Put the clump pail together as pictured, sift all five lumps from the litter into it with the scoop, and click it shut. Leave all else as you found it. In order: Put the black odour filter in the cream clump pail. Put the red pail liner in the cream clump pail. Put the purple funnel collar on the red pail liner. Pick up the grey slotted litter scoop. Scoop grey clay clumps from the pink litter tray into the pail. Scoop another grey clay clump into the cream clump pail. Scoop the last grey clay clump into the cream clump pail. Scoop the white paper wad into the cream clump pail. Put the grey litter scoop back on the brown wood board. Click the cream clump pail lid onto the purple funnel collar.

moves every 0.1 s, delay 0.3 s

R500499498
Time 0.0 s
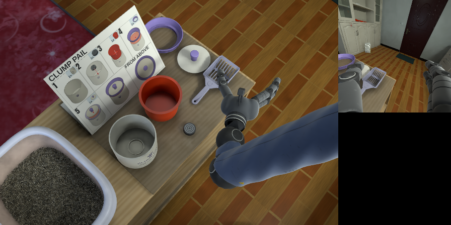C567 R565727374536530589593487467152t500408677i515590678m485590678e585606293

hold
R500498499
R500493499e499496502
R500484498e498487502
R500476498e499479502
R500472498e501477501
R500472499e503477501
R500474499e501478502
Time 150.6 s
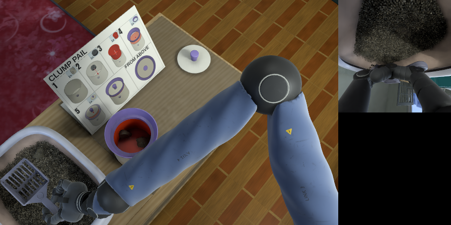C567 R405760281429569514489509401000t500497665i515473617m485532678e545640318

R480499461491499490500
R493499478490500486500
R530496524489500485500e537500515
R529491527489500487500
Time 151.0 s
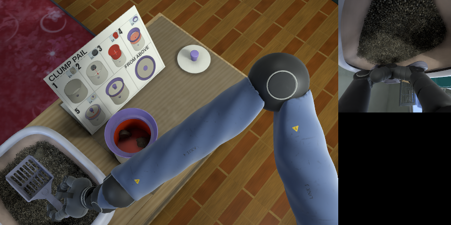C567 R408760281433574509489503401000t500497665i515473617m485532678e547639319

R488489484490500490500e478499489
R471494468e463499484
R504500505500500498500e508502505
R528502530504500504500e537505519
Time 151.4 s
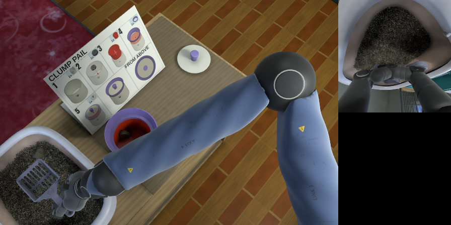C567 R416758286446584499488491401000t500497665i515473617m485532678e556639322

R504504500507500510500e502506504
R472507466511500513500e462504486
R485506490513500513500e488505499
R513500527511500512500e530509519
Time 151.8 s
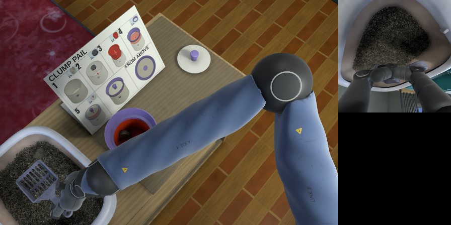C567 R416758287446584500488492401000t500497665i515473617m485532678e555638321

R507496514506500509500e513507510
R484498480501500503500e475502490
R486501477497500495500
R507500497495500492500
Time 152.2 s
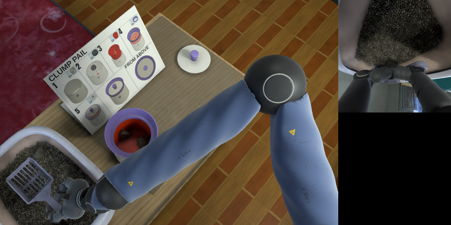C567 R413760288433573512488505401000t500497665i515473617m485532678e553639321

R516498508495500495500
hold
hold
hold
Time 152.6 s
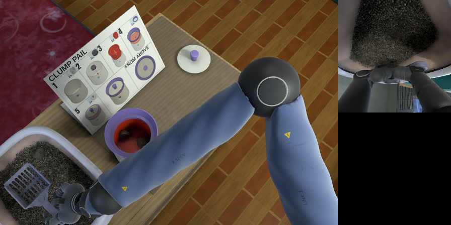C567 R411760283437577508489502401000t500497665i515473617m485532678e549639320

hold
hold
hold
hold
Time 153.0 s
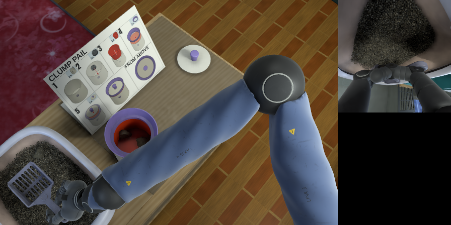C567 R411760283437578507489500401000t500497665i515473617m485532678e551639321

hold
hold
hold
hold
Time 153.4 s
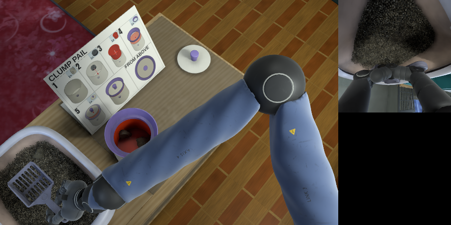C567 R412760283437578507489500401000t500497665i515473617m485532678e551639321

hold
hold
hold
hold
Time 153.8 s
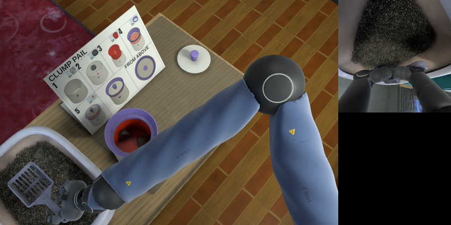C567 R412760283437578507489500401000t500497665i515473617m485532678e551639321

hold
hold
hold
hold
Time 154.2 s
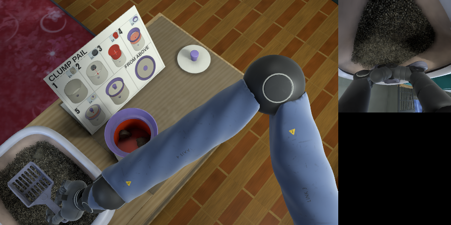C567 R412760283437578507489500401000t500497665i515473617m485532678e551639321

hold
hold
hold
hold
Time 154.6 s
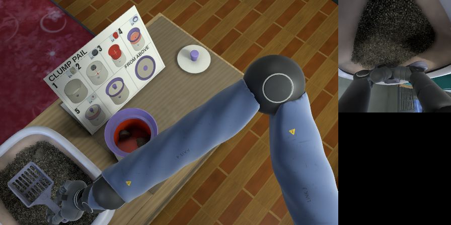C567 R412760283437578507489500401000t500497665i515473617m485532678e551639321

hold
hold
hold
hold
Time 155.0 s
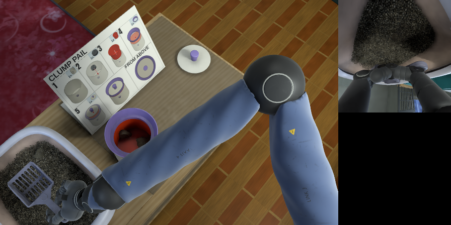C567 R412760283437578507489500401000t500497665i515473617m485532678e551639321

hold
hold
hold
hold
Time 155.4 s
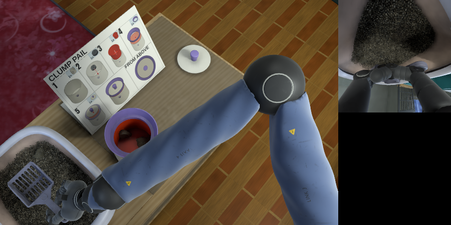C567 R412760283437578507489500401000t500497665i515473617m485532678e551639321

hold
hold
hold
hold
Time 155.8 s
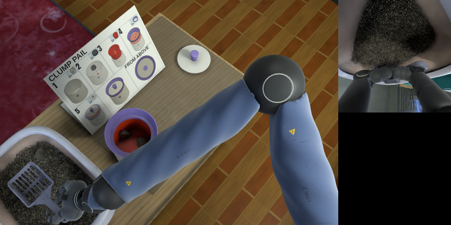C567 R412760283437578507489500401000t500497665i515473617m485532678e551639321

hold
hold
hold
hold
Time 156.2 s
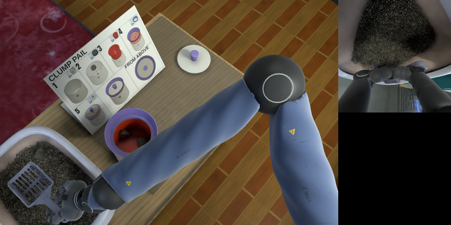C567 R412760283437578507489500401000t500497665i515473617m485532678e551639321

hold
hold
hold
hold
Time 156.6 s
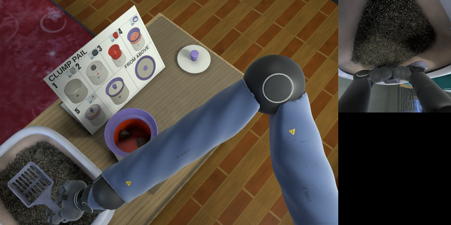C567 R412760283437578507489500401000t500497665i515473617m485532678e551639321

hold
hold
hold
hold
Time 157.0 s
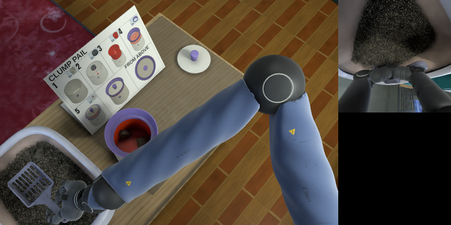C567 R412760283437578507489500401000t500497665i515473617m485532678e551639321

hold
hold
hold
hold
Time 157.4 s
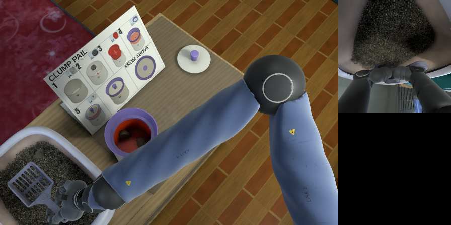C567 R412760283437578507489500401000t500497665i515473617m485532678e551639321

hold
hold
hold
hold
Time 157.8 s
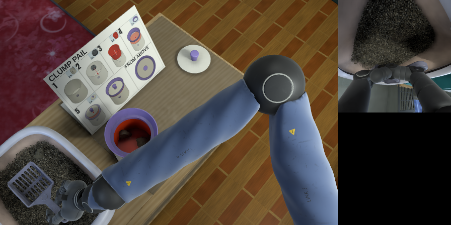C567 R412760283437578507489500401000t500497665i515473617m485532678e551639321

hold
hold
hold
hold
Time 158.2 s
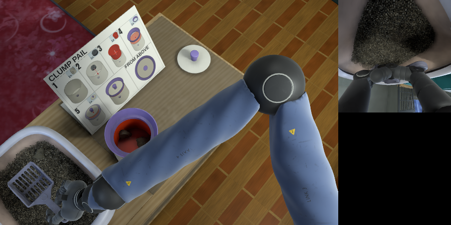C567 R412760283437578507489500401000t500497665i515473617m485532678e551639321

hold
hold
hold
hold
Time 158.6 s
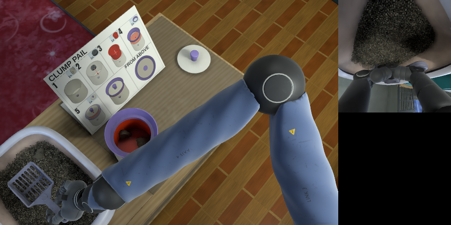C567 R412760283437578507489500401000t500497665i515473617m485532678e551639321

hold
hold
hold
hold
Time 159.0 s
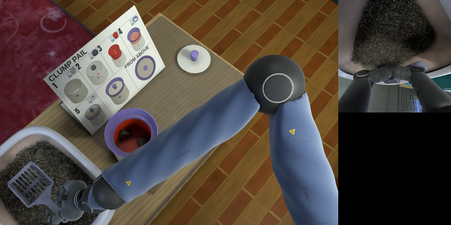C567 R412760283437578507489500401000t500497665i515473617m485532678e551639321

hold
hold
hold
hold
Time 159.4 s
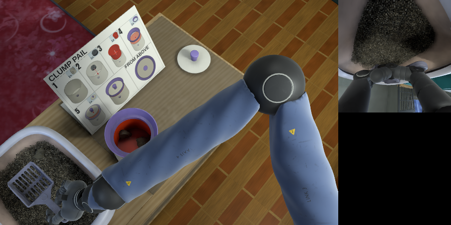C567 R412760283437578507489500401000t500497665i515473617m485532678e551639321

hold
hold
hold
hold
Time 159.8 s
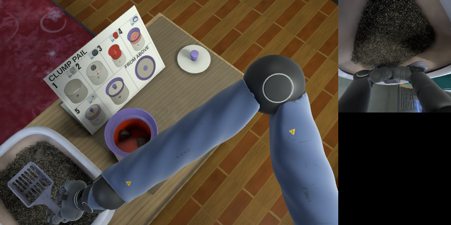C567 R412760283437578507489500401000t500497665i515473617m485532678e551639321

hold
hold
hold
hold
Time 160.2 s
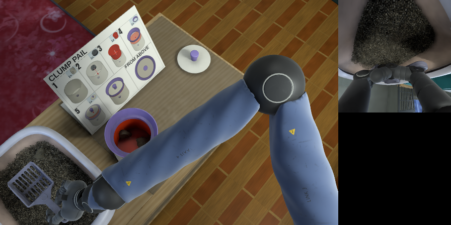C567 R412760283437578507489500401000t500497665i515473617m485532678e551639321

hold
hold
hold
hold
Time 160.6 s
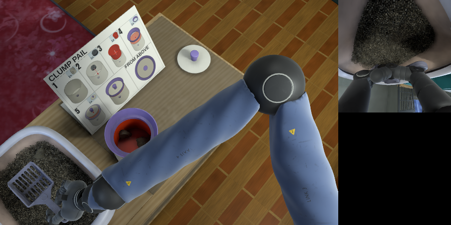C567 R412760283437578507489500401000t500497665i515473617m485532678e551639321

hold
hold
hold
hold
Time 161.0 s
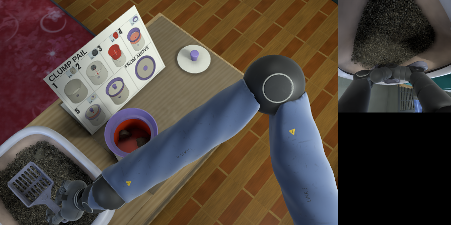C567 R412760283437578507489500401000t500497665i515473617m485532678e551639321

hold
hold
hold
hold
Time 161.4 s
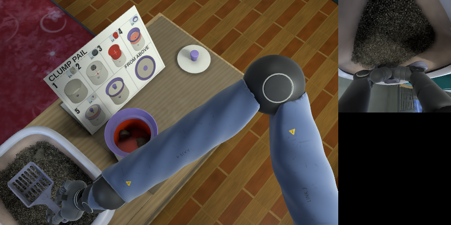C567 R412760283437578507489500401000t500497665i515473617m485532678e551639321

hold
hold
hold
hold
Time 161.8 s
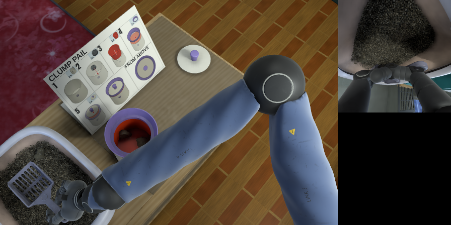C567 R412760283437578507489500401000t500497665i515473617m485532678e551639321

hold
hold
hold
hold
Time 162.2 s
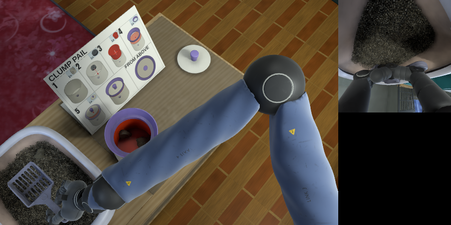C567 R412760283437578507489500401000t500497665i515473617m485532678e551639321

hold
hold
hold
hold
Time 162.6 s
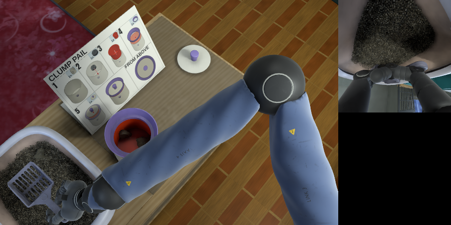C567 R412760283437578507489500401000t500497665i515473617m485532678e551639321

hold
hold
hold
R498492504495501495500
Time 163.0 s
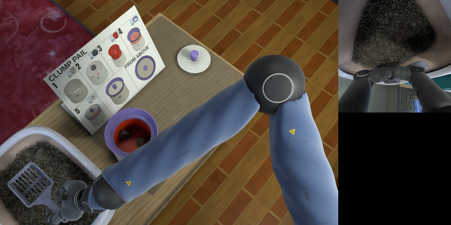C567 R412760283437578507489500401000t500497665i515473617m485532678e551639321

R497485510489503489500
R496480513486503487500e501497498
R495480512486503487500
R495480512486503487500
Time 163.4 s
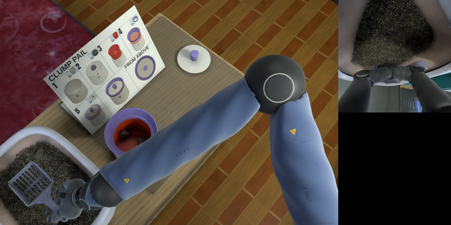C567 R411759285441581504487496401000t500497665i515473617m485532678e552639321

R496481512486504486500
R496482513487504486500
R495481512487503487500
R495482512486503487500
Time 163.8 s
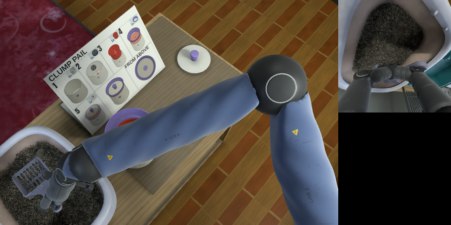C567 R410751290456589489480478404000t500497665i515473617m485532678e552638320

R496482513486503487500e478505492
R496483512486503487500
R496483511487503487500
R496487511488503487500
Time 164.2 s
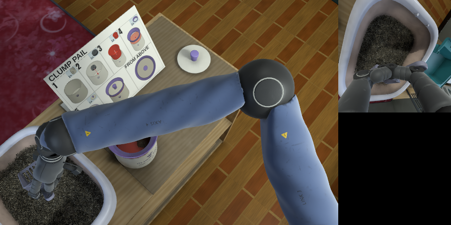C567 R409743296474592470469463413000t500497665i515473617m485532678e544640318

R496492510489503489500
R496503507493503493500
R497515504497502496500
R498526501501500499500
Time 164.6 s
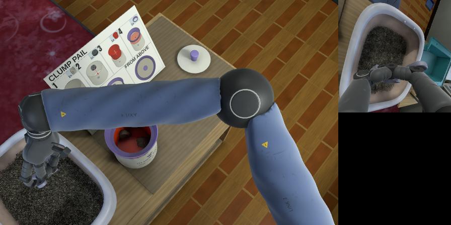C567 R408738300487589456459455421000t500497665i515473617m485532678e536641314

R498532499504500502500
R499530497507500505500
R500527496508500507500e511510513
R500524495509500508500
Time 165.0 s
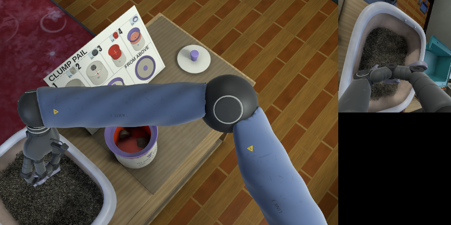C567 R406748302489588454455454423000t500497665i515473617m485532678e530648315

R499524494510501508500
R498523494512501509500
R497523494513500510500
R496523496514500510500
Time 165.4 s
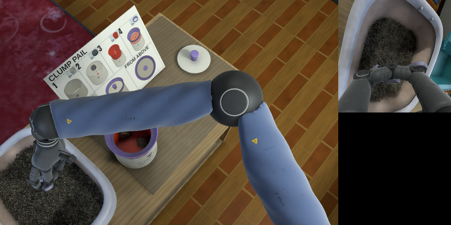C567 R406758301482591463459459418000t500497665i515473617m485532678e534650318

R495522497514501511500e504503504
R493520498513501510500e502502502
R493517499512500510500
R495515498513500510500
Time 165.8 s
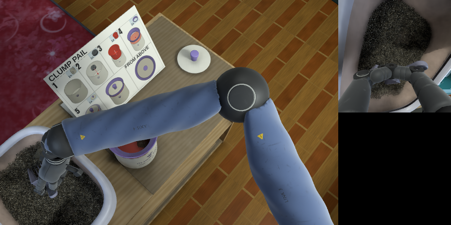C567 R404769300468593483464471411000t500497665i515473617m485532678e538652322

R498513497515501511500
R499512496516501512500e498500499
R499511496516501512500e495501498
R498511496516501512500i500503503e493503498
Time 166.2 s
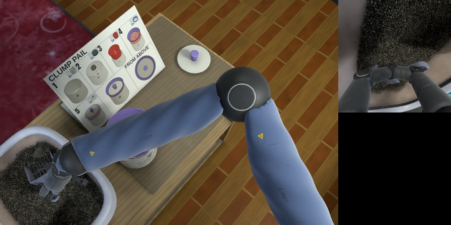C567 R402775301457590498467482407000t500497664i515473617m485532678e538652322

R497511497516501512500i500504505e489506497
R496508499516501512500i500506507e487507496
R495503500515501512500i500506507e487507496
R496493496511501508500i500504505
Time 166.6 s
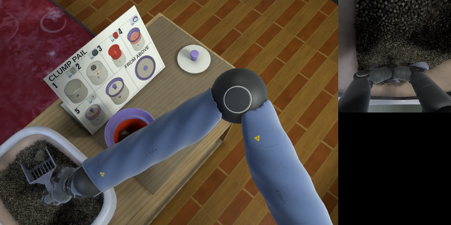C567 R401780300443580518468498405000t500497665i515474617m485532678e537652321

R497484492506500504500i500500501
R498476486
R501475483500499500500e502485493
R505474482499497499500e509483496
